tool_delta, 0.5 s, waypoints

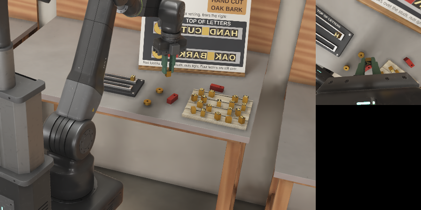R 98 863 1685, 1 100 0, 89 -1 46, 17. Camera 1800, 4 52 86, 100 -7 0

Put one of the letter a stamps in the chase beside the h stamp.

R586400508500501418494
